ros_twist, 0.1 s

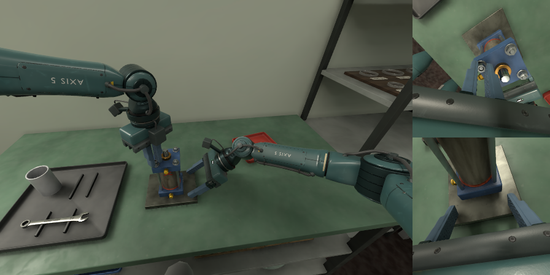R 493 -12 29, 1 79 -62, 100 -1 0, 85. L 469 81 167, -1 1 -100, 71 -70 -1, 13. Base. Camera 113 -12 502, 79 -10 -61, -13 -99 0

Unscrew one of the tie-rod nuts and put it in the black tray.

right_twist: {linear: {x: 0.000, y: 0.000, z: 0.000}, angular: {x: 0.00, y: 0.00, z: 0.00}}
right_gripper: {position: 0.085}
left_twist: {linear: {x: -0.009, y: 0.001, z: 0.020}, angular: {x: -0.03, y: 0.05, z: 0.42}}
left_gripper: {position: 0.010}
cmd_vel: {linear: {x: 0.000, y: 0.000}, angular: {z: 0.00}}
